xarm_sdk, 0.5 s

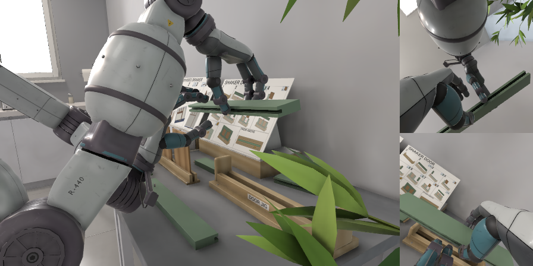R 704 -234 281, 18 0 -98, 98 1 18, 49, tips 22 27 153, 30 96 155, 6 96 154. L 639 -187 260, 98 1 17, 17 -1 -98, 42, tips 21 -27 153, 30 -89 154, 6 -89 155. Base. Camera 347 -731 342, 45 87 -21, 88 -47 -4
right.set_servo_cartesian([704.3, -233.5, 281.5, 169.6, -0.1, 90.5])
right.set_gripper_position(350)
right.move_thumb(21.7, 26.5, 153.0)
right.move_index(30.1, 95.9, 154.8)
right.move_middle(5.6, 95.9, 154.4)
left.set_servo_cartesian([638.6, -186.6, 259.5, -80.0, -0.7, -89.7])
left.set_gripper_position(298)
left.move_thumb(21.4, -27.0, 152.8)
left.move_index(29.7, -89.1, 154.5)
left.move_middle(6.0, -89.2, 154.5)
base.move(0.0, 0.0, 0.0)

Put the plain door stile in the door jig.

right.set_servo_cartesian([704.2, -233.7, 281.7, 169.6, -0.3, 90.5])
right.set_gripper_position(243)
right.move_thumb(23.6, 53.4, 146.4)
right.move_index(29.9, 79.2, 152.2)
right.move_middle(5.8, 85.3, 152.2)
left.set_servo_cartesian([653.0, -187.3, 257.1, -80.3, -2.6, -90.5])
left.set_gripper_position(297)
left.move_thumb(21.7, -27.6, 152.9)
left.move_middle(6.0, -88.3, 155.0)
base.move(0.1, -0.2, 0.0)
